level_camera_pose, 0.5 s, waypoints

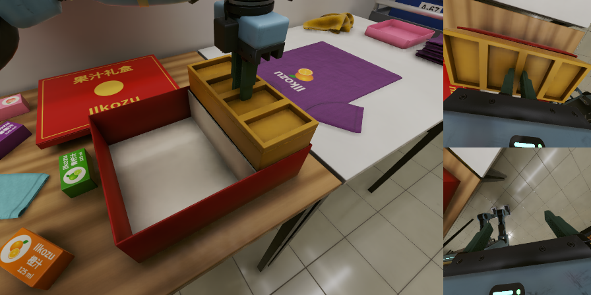R 365 98 92, 0 100 0, 100 0 -5, 110. L 36 200 312, 0 100 1, 49 0 -87, 15. Base. Head 3 49. Camera 339, 0 75 66, 100 0 0
R591525273500600500600500495110 L509550328500600501549500413015 B500500500 E500500

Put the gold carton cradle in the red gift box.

L509554328501600501549500413011
